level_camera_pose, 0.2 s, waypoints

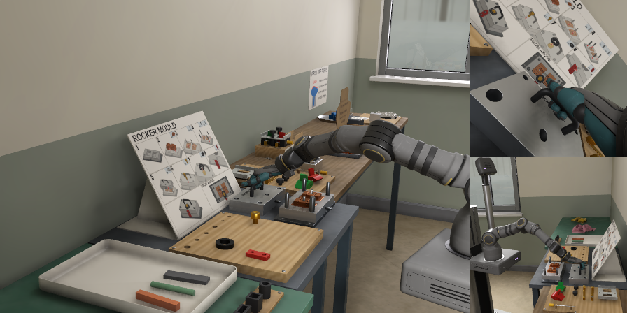R 84 550 1676, -19 98 9, -89 -21 41, 0, tips 54 81 67, 18 45 69, 4 43 67. Base. Camera 557, 1 25 97, 100 -2 0
R521637669481598509411479541000t500500500i500500500m500500500 B500500500

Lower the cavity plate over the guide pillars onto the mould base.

Rt501499501i500498496m500499495
